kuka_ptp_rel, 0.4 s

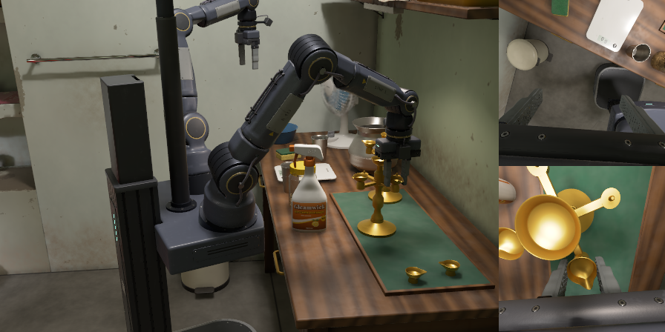R joints 4 29 0 87 -23 64 -71, 503 -286 188, 0 0 -100, 97 -23 0, 37. L joints 13 3 0 69 -20 102 -18, 372 416 430, 0 0 -100, 0 -100 0, 110. Torso joints 462. Base. Camera -373 -1369 727, 36 87 -34, 92 -39 -3

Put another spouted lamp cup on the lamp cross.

R: PTP_REL {A1 -0.03, A2 0.04, A3 -0.10, A4 0.00, A5 0.07, A6 -0.04, A7 0.42}
R: GRIP(56.1)
